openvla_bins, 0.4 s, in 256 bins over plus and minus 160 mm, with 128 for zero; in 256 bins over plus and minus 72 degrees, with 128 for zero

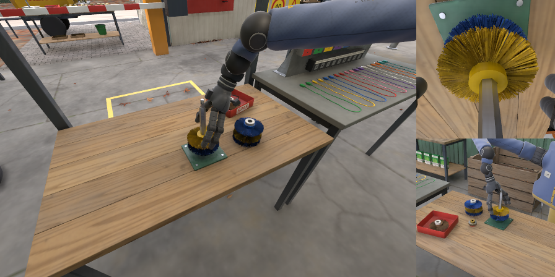R -19 -33 642, -42 77 49, 26 62 -74, 140, tips 0 -82 177, 15 80 178, -15 80 178. Camera 535, 0 -73 -68

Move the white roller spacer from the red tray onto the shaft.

175 73 115 128 131 131 180 128 137 128 128 114 128 128 115 128
